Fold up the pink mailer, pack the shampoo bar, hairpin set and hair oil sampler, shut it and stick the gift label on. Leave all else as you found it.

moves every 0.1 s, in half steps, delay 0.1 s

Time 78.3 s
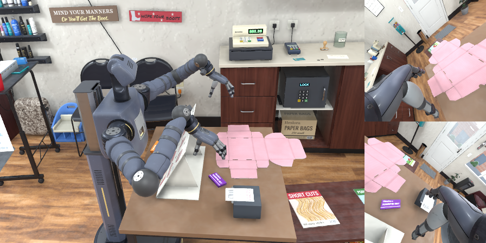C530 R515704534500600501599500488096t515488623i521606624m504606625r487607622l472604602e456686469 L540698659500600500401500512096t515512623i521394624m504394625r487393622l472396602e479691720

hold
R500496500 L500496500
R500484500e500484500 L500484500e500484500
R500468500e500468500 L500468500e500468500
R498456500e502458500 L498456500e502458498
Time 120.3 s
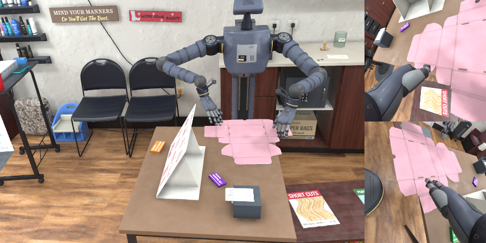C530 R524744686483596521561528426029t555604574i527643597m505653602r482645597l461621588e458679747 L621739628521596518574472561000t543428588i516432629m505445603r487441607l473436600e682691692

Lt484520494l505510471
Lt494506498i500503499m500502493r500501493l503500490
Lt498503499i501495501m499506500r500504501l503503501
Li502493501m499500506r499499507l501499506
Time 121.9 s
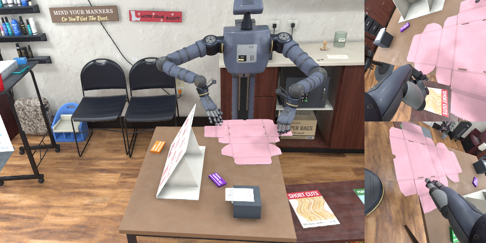C530 R524744686483596521561528426029t555604574i527643597m505653602r482645597l460621588e458679747 L621739628521596518574472561014t523455580i521419629m505433609r488441601l475446589e682691692

R528490499489500495500 L510484497498504502500i501493499m500487505r499488505l499491504
R556486497479502490500l500502497 L520468494497508506500i501492499m500487504r499488504l499490504
R578504496471502487500 L533484491495510509500i500489498m500486503r499487504l498490503
R590530495468502485500 L543512488493514511500i500490498m500486502r499487503l498489502
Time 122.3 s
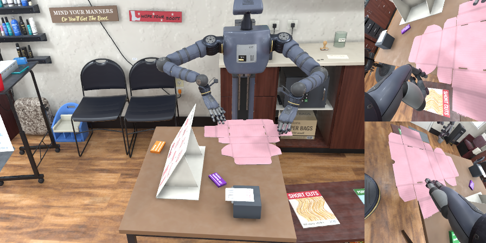C530 R532742685488599511562516423029t555604574i527643597m505653602r482645597l461621588e459682746 L624735627519597515578476558026t523455580i522410628m505417615r487426608l473434595e685690694

R594544495466502485500 L547530485493516513500i500491498m500485501r499487502l498489502
R594546495466502485500 L545536486493516513500i501490497m500485500r499486501l498489501
R594546495466502483500 L545536488491516511500i501492497m500485499r499486500l498489500
R592546495464504483500 L543538488491516511500i501493497m500485498r499486499l498488499
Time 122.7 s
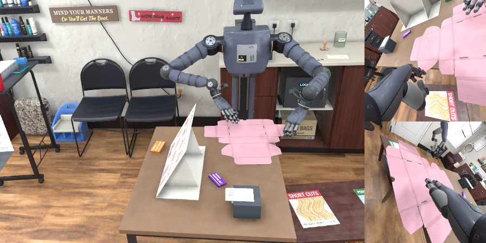C530 R553752683499599487561490421029t555604574i527643597m505653602r482645597l461620588e467699743 L634741624511599508586486549042t523455580i523398625m505398617r486409611l470421597e690694698

R590550495464504485500e560598514 L537546488493514511500i501490496m500487498r499486498l498488498
R586556494467502487500 L527554491497510506500i501488495m500490498r500488498l498489498
R560560496477500490500 L516550494498506504500i501488494m500492499r500491499l498491498
R530560499487500495500 L506540499i501491495m500494500r500494500l499494499
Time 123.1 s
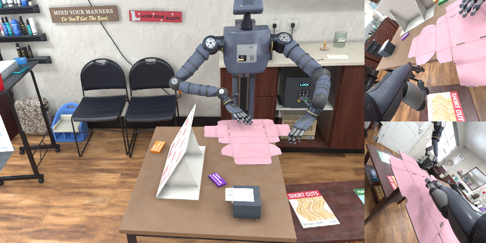C530 R573763681509593463557465425029t555604574i527643597m505653602r482645597l461620588e480719747 L641752621505600503591494542056t523455580i524385620m505382614r485392609l468406595e689698700

R510546499 L502528500498500500500i501491495m500495500r500495500l499495500
R502532500496500498500 L500520500i501490493m500495500r500495500l499496500
R497520494486500499500 L500510500i501492494m500495500r500495500l499496500
R497514490472500503500t501499501e516524537 Li500493495m500495500r499495500l499496500
